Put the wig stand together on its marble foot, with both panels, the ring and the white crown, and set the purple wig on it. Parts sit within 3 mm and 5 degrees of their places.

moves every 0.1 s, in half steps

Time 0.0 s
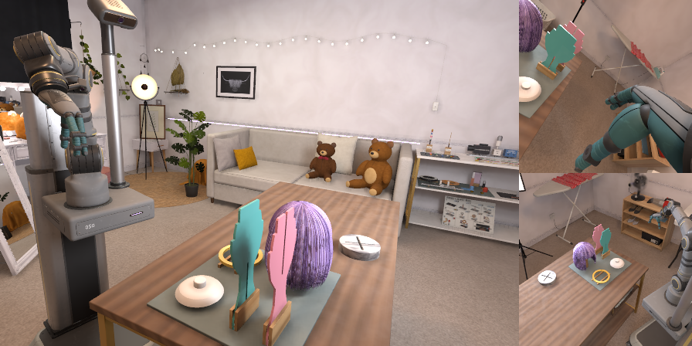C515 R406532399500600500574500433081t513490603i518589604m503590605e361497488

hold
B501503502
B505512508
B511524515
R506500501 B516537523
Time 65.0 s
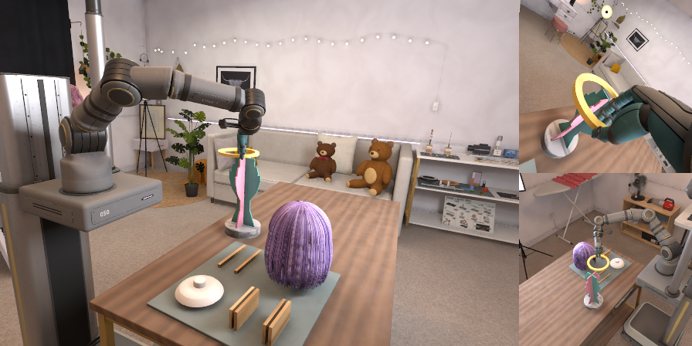C515 R490548486494598520491480598010t511527605i518549607m504550607e422499430

R536502608502480501500
R533516597502486501500
R524526572502492499500
R516526547
R509518522
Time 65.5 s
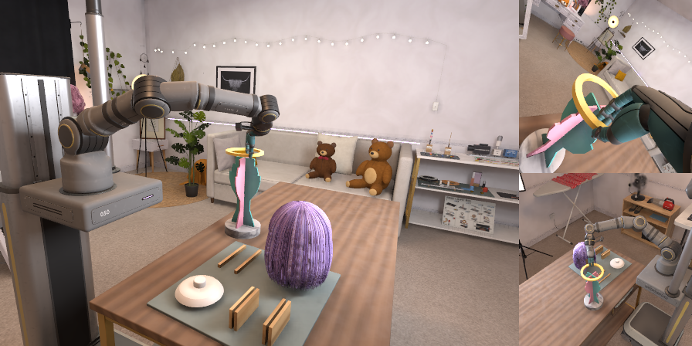C515 R496552503491598520483479596010t511527605i518549607m504550607e433507442

R502510508
hold
hold
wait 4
R499498496
hold
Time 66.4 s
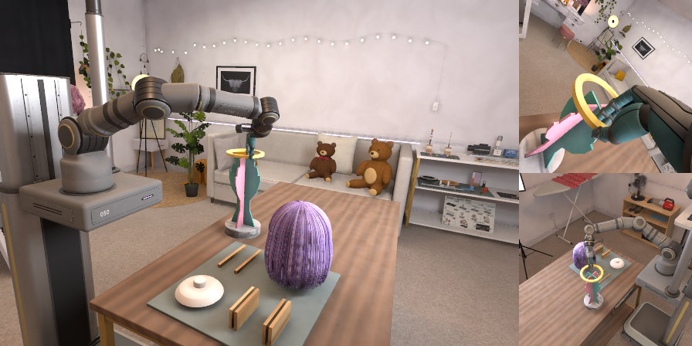C515 R496553504492598520483479596010t511527605i518549607m504550607e434508443

hold
hold
R498512499
R498528499501498498500
R498546499
R499554496
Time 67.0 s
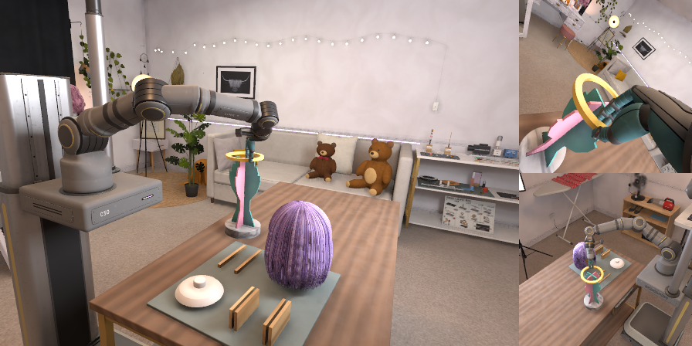C515 R496557504492598521482478596010t511527605i518549607m504550607e434509442

R499556496
R499552498
R499544498
R498534499
R499528498
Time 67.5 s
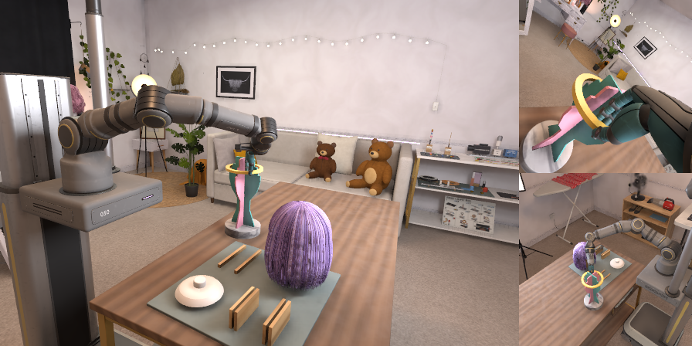C515 R496568504492598521482478596010t511527605i518549607m504550607e436513441

R499522498
R499514498
hold
hold
hold
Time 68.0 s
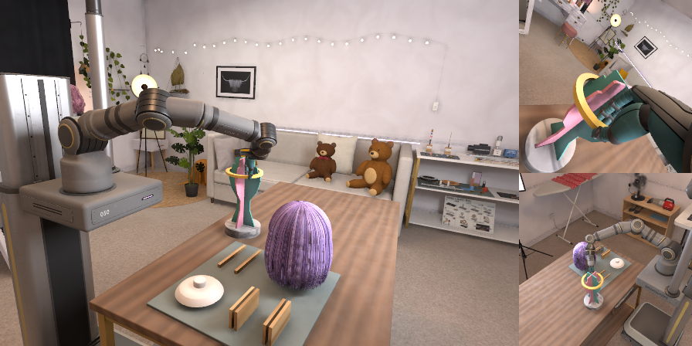C515 R496571504492598521482478596009t511527605i518549607m504550607e436514441

Rt498494499i500505500m500505500
Rt499494499
Rm500505499
Rt499492499i500505500m500504499
Rt499497500i500505500
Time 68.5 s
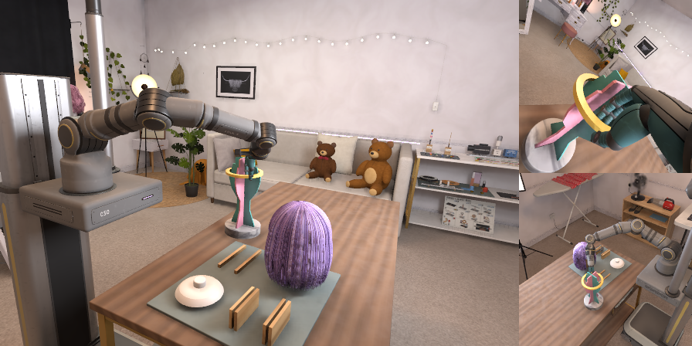C515 R496571504492598521482478596021t509521604i518554607m504556607e436514441

Rt499500500
Rt500503500i500502499m500501499
hold
hold
Rt500501500
Ri499500500
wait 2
R499480498t504494500i500505500m500505500
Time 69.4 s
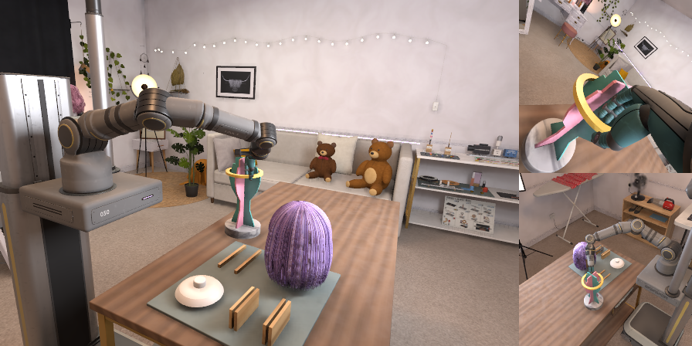C515 R496571504492598521482478596023t509522604i517558606m504558605e436514441

R499462498t504488500i500510500m500510500
R498450494t503488500i500511500m500511500
R494452487
R487460464498504501500t500496500
R478468440498508501500
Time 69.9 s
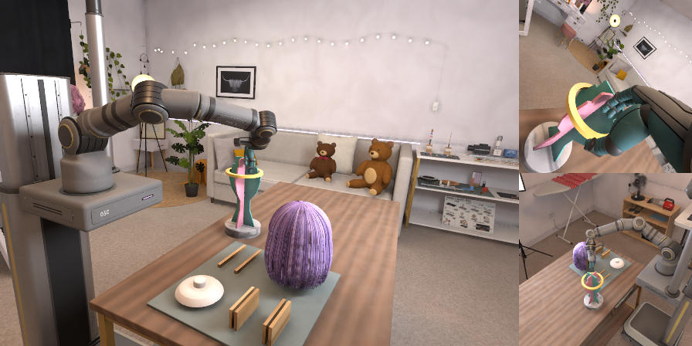C515 R495562500493598520483479596047t513510604i517569606m504569605e434510440

R469488409498516501500
R462508388496524501500
R460530378494532502500
R457544377492538502500
R458554379492542502500
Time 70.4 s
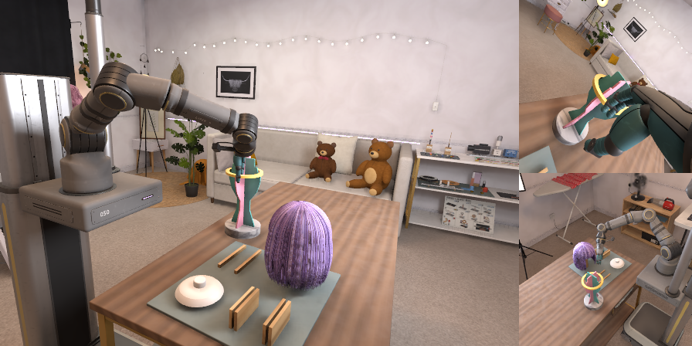C515 R487566477496598518504482598048t512509604i517569606m504570605e420502425

R459558383492544500500
R460560387492546500500
R461562391490546501500
R462562392490546503500
R464564392490546503500
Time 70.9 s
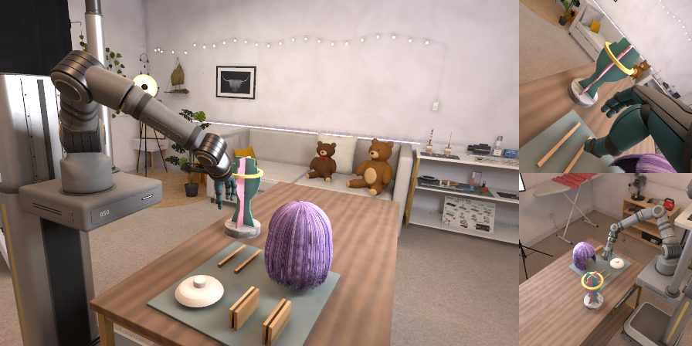C515 R479578455501599513534488593048t512509604i517569606m504570605e405498416

R463564390492546500500
R462568388492544500500
R462570388492542500500
R463572390492538500500
R465576398494532500500
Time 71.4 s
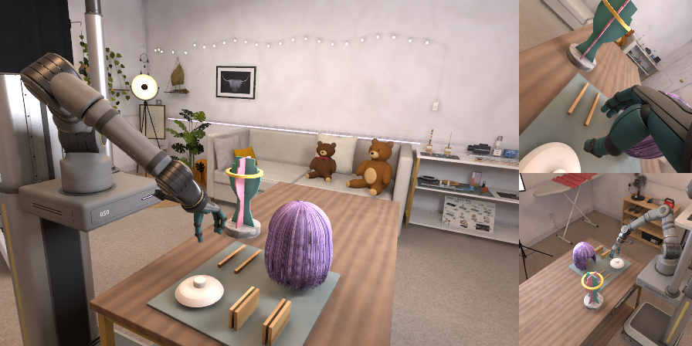C515 R472593431503600506562493578048t512509604i517569606m504570605e394500409

R468576407494526502500
R477568432496516501500
R487554456
R494532481
R498514492
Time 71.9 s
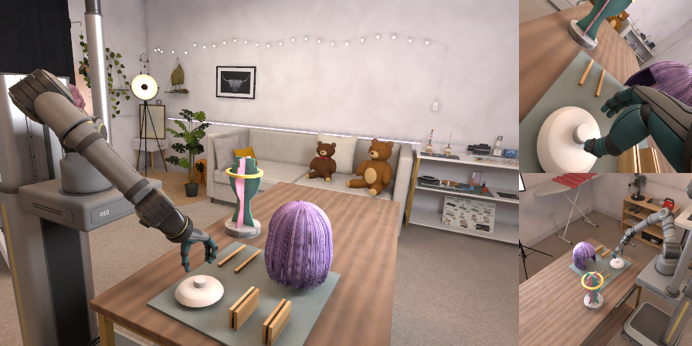C515 R467607417503600504571495570048t512509604i517569606m504570605e391509404

hold
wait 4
R502500501
hold
hold
hold
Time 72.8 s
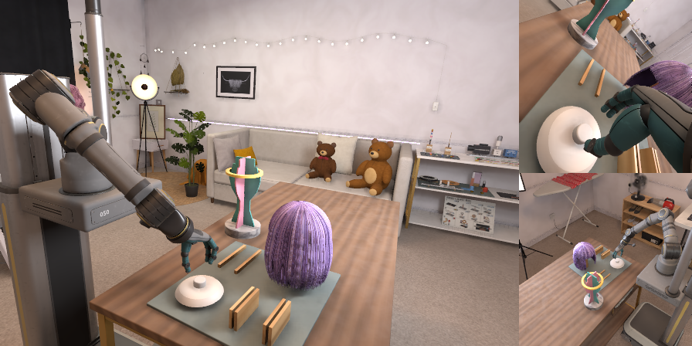C515 R467607417503600503571495570048t512509604i517569606m504570605e392509404

R500514500
R502528499
R502546499
R502550499
R500548500
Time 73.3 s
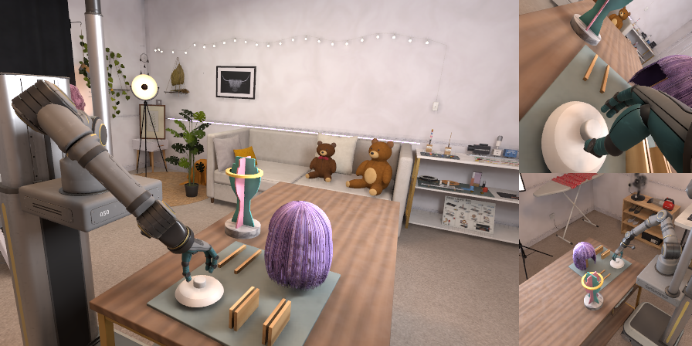C515 R467614417503600504571495571048t512509604i517569606m504570605e393514402

R502536499
R500522500
R500510500
hold
hold
hold
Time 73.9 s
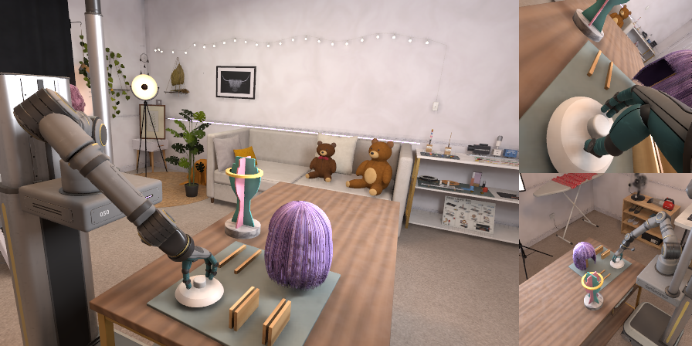C515 R467619417503600503571495570048t512509604i517569606m504570605e394517401

Rt502513500i501492500m500493500
Rt501511501i501495501m499495502
Rt501511501i501495501m499495502
Rt501511500i500495501m500494501
Ri500494500m500492499
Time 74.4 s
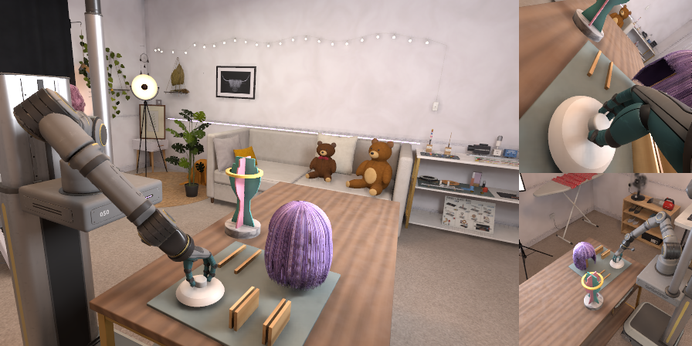C515 R467619417503600503571495570026t514523605i518562607m503562607e394517401

Rt501509499i500493500m500492499
Rt501511498i500491499m500492499
Rt501513497i499491498m501492498
Rt500514497i499491498
Rt499516496
Rt499517496
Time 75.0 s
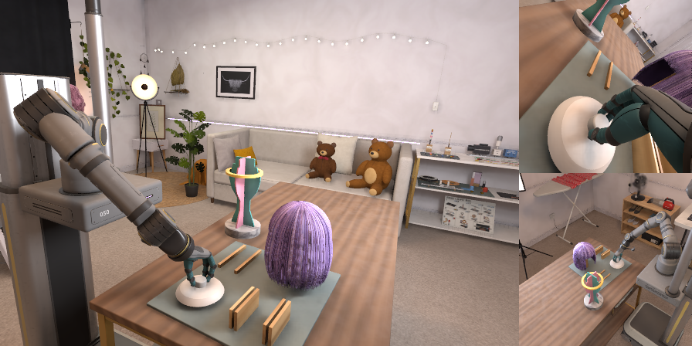C515 R467618417503600503571495570023t514523606i519559607m503559607e394517401

Rt498517496
hold
R500498500
R500488500502500499500
R502476499
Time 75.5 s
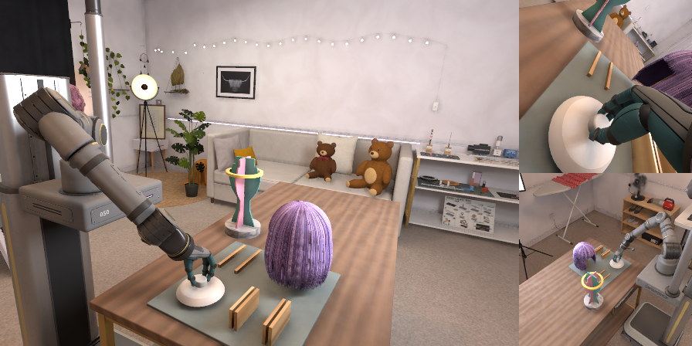C515 R467618417503600503571495570023t512524606i519559607m503560607e394517402

R502466499
R500466500
R500474500
hold
hold
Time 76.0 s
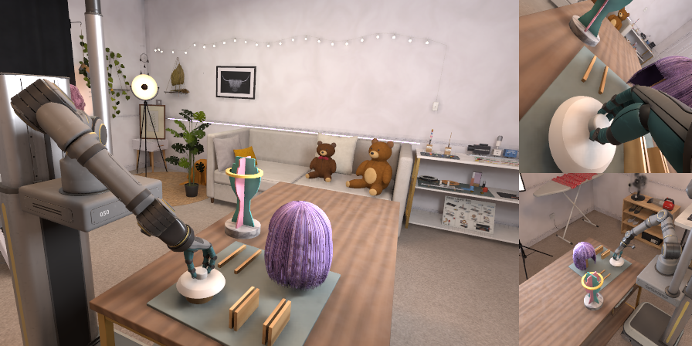C515 R467612417504600504571495570023t512524606i519559607m503560607e393513403

hold
R502484506
R503464516
R507438538500498500500
R513422559500496500500
R519410578498492501500
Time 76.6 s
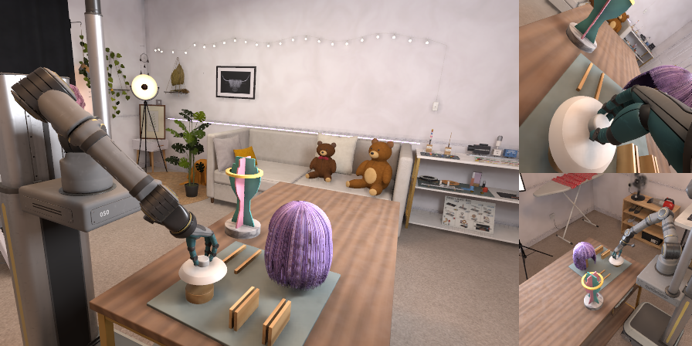C515 R468604422504600504570495571023t512524606i519559607m503560607e392506405

R520408588498490501500
R522408594498488501500
R522410596500488500500
R523412598501486502500
R523412599501484502500
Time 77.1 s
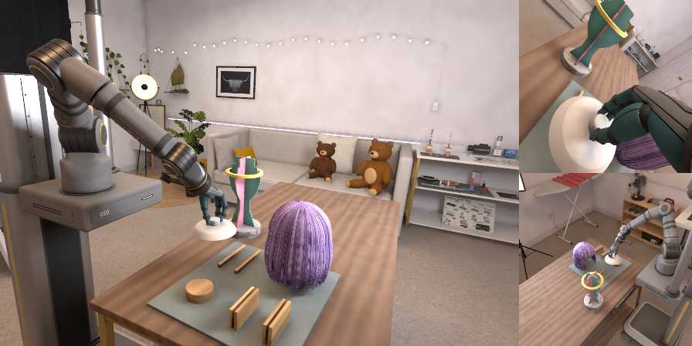C515 R473584442503600503564496577023t512524606i519559607m503560607e394492416

R522414600501482502500
R523414599500482500500
R523414599498482501500
R524414601498482501500
R524416601499482502500
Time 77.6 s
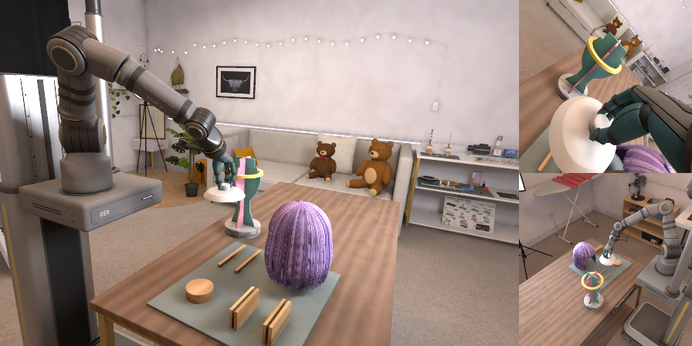C515 R478567461502600502555497584023t512524606i519559607m503560607e397483429

R524418601501484502500
R525422603501484502500
R526424607500484500500
R526430609500484500500
R527436613500486500500
